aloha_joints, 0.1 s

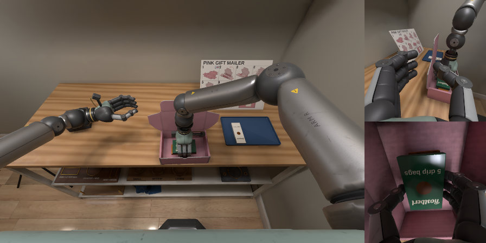R joints 90 4 -123 82 -57 4 -13, 518 -8 39, 1 0 -100, -100 -4 -1, 71, tips 0 -47 145, 23 42 147, 0 42 147, -23 41 147. L joints 42 64 -64 88 -7 53 147, 587 213 256, 28 -96 0, -96 -28 -1, 30, tips 0 25 145, 23 -23 147, 0 -23 147, -23 -23 147. Torso joints 801. Base. Camera 132 2 722, 63 0 -78, 0 -100 0
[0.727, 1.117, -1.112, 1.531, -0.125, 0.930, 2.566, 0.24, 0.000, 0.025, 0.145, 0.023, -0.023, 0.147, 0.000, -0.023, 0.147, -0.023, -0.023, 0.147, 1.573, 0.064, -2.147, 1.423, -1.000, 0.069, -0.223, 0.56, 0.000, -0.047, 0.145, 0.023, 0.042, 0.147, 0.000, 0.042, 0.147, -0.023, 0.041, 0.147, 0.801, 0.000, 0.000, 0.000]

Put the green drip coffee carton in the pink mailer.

[0.727, 1.117, -1.112, 1.530, -0.125, 0.931, 2.566, 0.24, 0.000, 0.025, 0.145, 0.023, -0.023, 0.147, 0.000, -0.023, 0.147, -0.023, -0.023, 0.147, 1.572, 0.064, -2.148, 1.423, -0.999, 0.067, -0.224, 0.58, 0.000, -0.048, 0.145, 0.023, 0.043, 0.147, 0.000, 0.043, 0.147, -0.023, 0.043, 0.147, 0.801, 0.000, 0.000, 0.000]
